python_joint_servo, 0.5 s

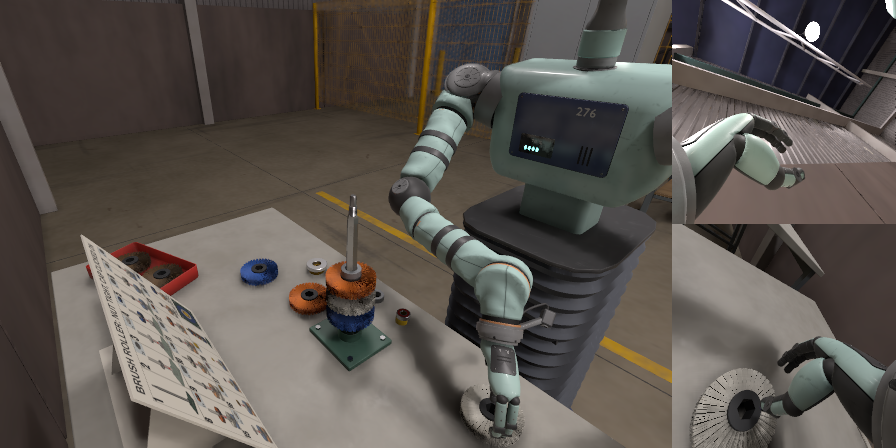R joints 57 4 -70 76 41 -71 68, 436 156 62, 0 0 -100, 79 62 0, 46, tips 13 10 104, 20 69 105, 5 69 105. L joints 35 67 -20 90 4 64 54, 514 267 494, 36 -93 0, 0 0 -100, 31, tips 13 -17 104, 20 -61 105, 6 -61 105. Torso joints 263. Base. Camera 855 293 585, -54 -71 -46, -80 60 0
right.servo_j([0.995, 0.067, -1.214, 1.326, 0.719, -1.239, 1.180])
right.gripper.move(0.046)
right.move_thumb(0.013, 0.010, 0.104)
right.move_index(0.020, 0.069, 0.105)
right.move_middle(0.005, 0.069, 0.105)
left.servo_j([0.609, 1.169, -0.356, 1.576, 0.075, 1.108, 0.937])
left.gripper.move(0.031)
left.move_thumb(0.013, -0.017, 0.104)
left.move_index(0.020, -0.061, 0.105)
left.move_middle(0.006, -0.061, 0.105)
torso.move(0.263)
base.move(0.000, 0.000, 0.000)

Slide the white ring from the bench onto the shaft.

right.servo_j([0.988, 0.052, -1.245, 1.276, 0.696, -1.167, 1.148])
left.servo_j([0.609, 1.169, -0.355, 1.576, 0.075, 1.110, 0.937])
left.move_thumb(0.013, -0.016, 0.104)
left.move_index(0.020, -0.060, 0.105)
